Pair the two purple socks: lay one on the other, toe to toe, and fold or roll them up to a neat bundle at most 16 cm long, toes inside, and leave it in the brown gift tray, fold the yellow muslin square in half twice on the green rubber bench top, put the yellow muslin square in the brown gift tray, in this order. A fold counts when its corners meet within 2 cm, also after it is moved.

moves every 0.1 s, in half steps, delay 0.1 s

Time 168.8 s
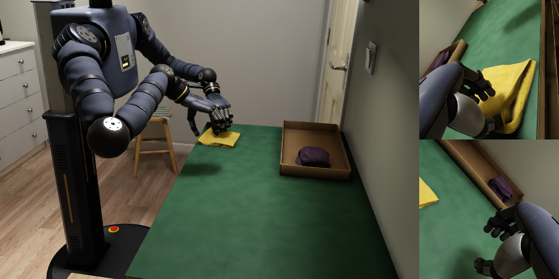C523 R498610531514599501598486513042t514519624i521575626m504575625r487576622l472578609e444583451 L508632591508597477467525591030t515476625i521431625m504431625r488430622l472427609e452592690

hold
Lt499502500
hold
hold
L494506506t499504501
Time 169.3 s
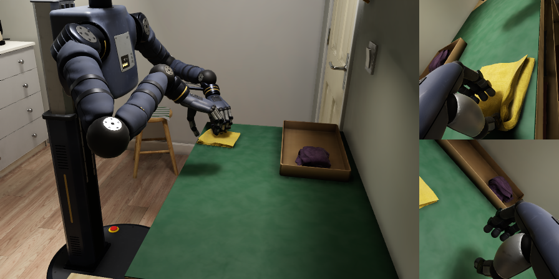C523 R498610531514599501598486513042t514519624i521575626m504575625r487576622l472578609e444583451 L508633591508597477467525591028t516474624i521431625m504431625r488430622l472427609e452592690

L490506511
L488506515t499505501
L486506516t500507501
L486504519
L487504517t501508502
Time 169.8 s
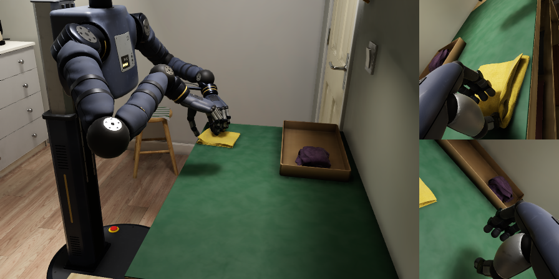C523 R498610531514599501598486513042t514519624i521575626m504575625r487576622l472578609e444583451 L506634594508597476467525591026t514472623i521431625m504431625r488430622l472427609e450590692

L491504513t501509502
Lt501509502
Lt501510502
Lt502511501
L498504501t502511501
L502504496t502512501
L506504491
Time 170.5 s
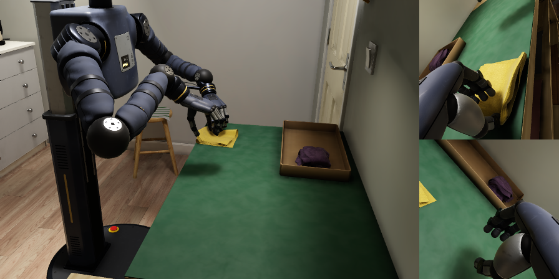C523 R498610531514599501598486513042t514519624i521575626m504575625r487576622l472578609e444583451 L504634596508597476467525591028t515474624i521431625m504431625r488430622l472427609e449587694

L508504490
L510506489
L511506488t500504501
L512506485t499501501
Lt498498500
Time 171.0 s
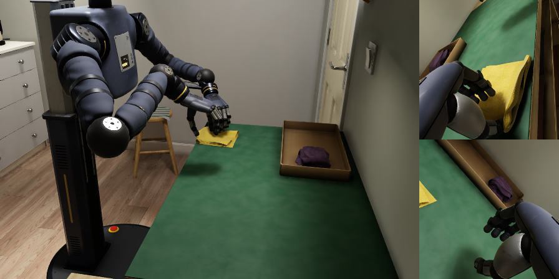C523 R498610531514599501598486513042t514519624i521575626m504575625r487576622l472578609e444583451 L506633593508597477467524591038t517484625i521431625m504431625r488430622l472428609e451590691

Lt498495500
Lt497493499
Lt497492499
Lt497491499
Lt498492499
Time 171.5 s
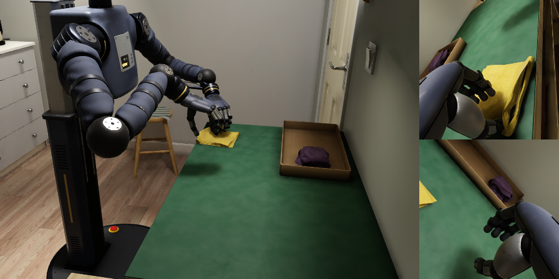C523 R498610531514599501598486513042t514519624i521575626m504575625r487576622l472578609e444583451 L507633592508597477466524591035t516481625i521431625m504431625r488430622l472427609e452592690

hold
L501504497t499496499
Lt500497500
hold
Lt501499500
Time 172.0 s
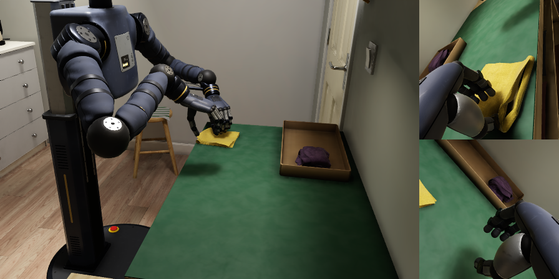C523 R498610531514599501598486513042t514519624i521575626m504575625r487576622l472578609e444583451 L508634592508597477467524591028t513474624i521431625m504431625r488430622l472428609e452592690

hold
Lt501500500
Lt501501500i500499500m500499500r500499500
L498490501t502501500
L498474501t502502500i500499500
L499472503t501502500
L496480505500498500500
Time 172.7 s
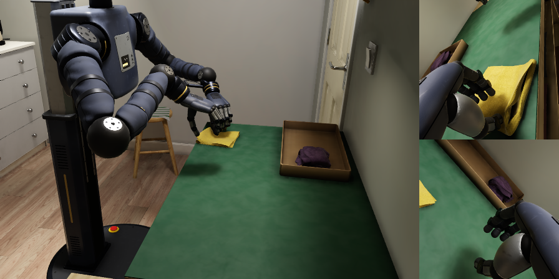C523 R498610531514599501598486513042t514519624i521575626m504575625r487576622l472578609e444583451 L508630592508597477467525591031t516475624i521430625m504430625r488429622l472427609e452591691

L491488513503496501500
L486494519506494501500
L480496525507490503500
L479496530509488504500
L483498522507492503500
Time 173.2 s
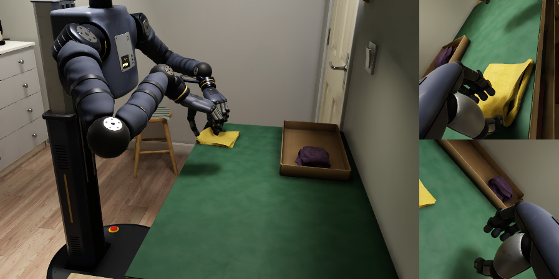C523 R498610531514599501598486513042t514519624i521575626m504575625r487576622l472578609e444583451 L504628597508598481461520590032t515476624i521430625m504430625r488429622l472427609e450586694

hold
hold
L500500500
hold
L498508501506500501500
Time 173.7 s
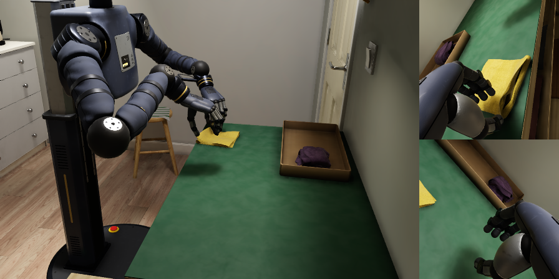C523 R498610531514599501598486513042t514519624i521575626m504575625r487576622l472578609e444583451 L503628599507598483458518589032t515476624i521430625m504430625r488429622l472428609e448584696

L497518502509500504500
L498522501510500505500
L498522501509500504500
L499520498507500503500
L501518497504500502500t500498500i500502500m500502500r500502500l500502500
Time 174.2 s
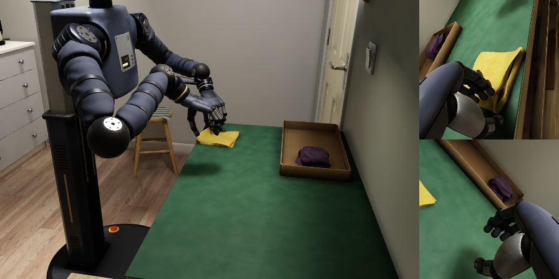C523 R498610531514599501598486513042t514519624i521575626m504575625r487576622l472578609e444583451 L502632599504599491458510590032t515476624i521430625m504430625r488429622l472428609e449587694

L501512497t500496500i500501500m500501500r500506500l500506500
L501504497t500499500m500502500r500502500l500502500
L502500499499498498500t500499500i500501500r500505500l501504500
L502500499496498498500t500493498i500504499m500503499l501503500
L501500497496500498500t499496500i500504500m500505500r500503500l500502500
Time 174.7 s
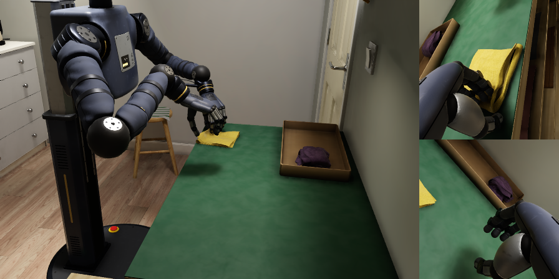C523 R498610531514599501598486513042t514519624i521575626m504575625r487576622l472578609e444583451 L502634599504600491457510590027t516474624i521432625m504432625r488434622l473433610e450589693

L501500497r500503500l500503500
L501500497497500499500t500499501i500502500m500504500
L501500497496500498500t500497500i500504500m500505500r500504500l500504500
L501500497496500498500t500496500
Lt500496500i500503500m500505500r500504500l500504500
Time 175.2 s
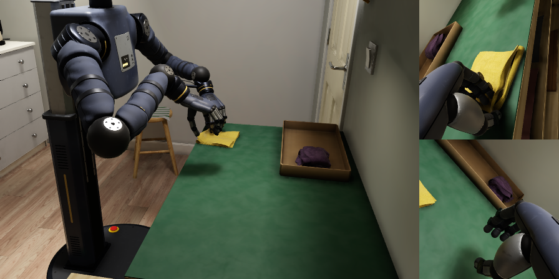C523 R498610531514599501598486513042t514519624i521575626m504575625r487576622l472578609e444583451 L503634598506599488458513590015t515469624i521437625m504439625r488440622l472437610e449589693

L502500499497500499500t500496500i500504500
L502500496496500498500t500496500i500504500m500505500r500504500l500504500
L502500496496500498500t500496500i500504500m500505500r500505500l500506500
Lt500496500i500505500m500505500r500505500l500506500
L500500500497500499500t500495500i500505500m500505500r500505500l500506500
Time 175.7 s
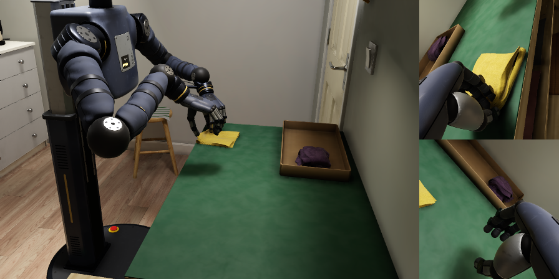C523 R498610531514599501598486513042t514519624i521575626m504575625r487576622l472578609e444583451 L503634597507599485458516589004t515463624i521443625m504446625r488446622l472444610e448589693

Lt500495500i500505500m500505500r500505500l500506500
L500502500t500494500i500506500m500505500r500505500
Li500507499
Lt500497499i500509498
Lt501487496i499508497m500505498
